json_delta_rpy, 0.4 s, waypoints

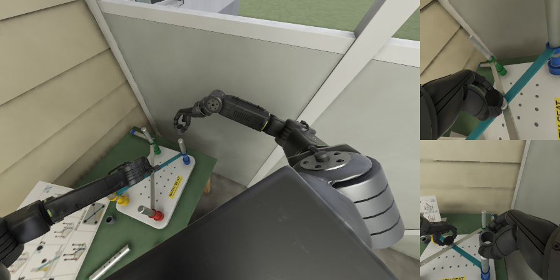R 518 -110 363, -18 59 -78, 96 29 0, 27, tips 13 16 104, 20 55 105, 5 57 105, -8 36 47, -18 35 43. L 494 91 199, -1 -1 -100, -100 5 1, 33, tips 13 -16 104, 19 -61 105, 5 -61 105, -9 -36 47, -18 -35 43. Base. Camera 117 -36 833, 49 -28 -82, -49 -87 0

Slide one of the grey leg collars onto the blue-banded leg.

{"right": {"position": {"x": 0.0, "y": 0.1, "z": 0.0}, "grip": 0.14, "thumb": {"thumb_x": 1.5, "thumb_y": 15.0, "thumb_z": -3.0}, "index": {"index_x": -0.8, "index_y": -5.7, "index_z": -1.3}, "middle": {"middle_x": -0.5, "middle_y": -7.2, "middle_z": -2.6}, "ring": {"ring_x": -0.1, "ring_y": 0.1, "ring_z": -0.3}, "little": {"little_x": 0.5, "little_y": -0.8, "little_z": 0.6}}, "left": {"position": {"x": -0.7, "y": 0.7, "z": -5.8}, "rotation": {"roll": 0.5, "pitch": -0.2, "yaw": -0.5}, "grip": 0.21, "thumb": {"thumb_x": 0.9, "thumb_y": -25.0, "thumb_z": -7.0}, "index": {"index_x": -0.9, "index_y": 14.0, "index_z": -3.0}, "middle": {"middle_x": 0.0, "middle_y": 11.0, "middle_z": -3.0}, "ring": {"ring_x": -0.3, "ring_y": 0.6, "ring_z": -0.3}, "little": {"little_x": 0.3, "little_y": 0.0, "little_z": -0.1}}}
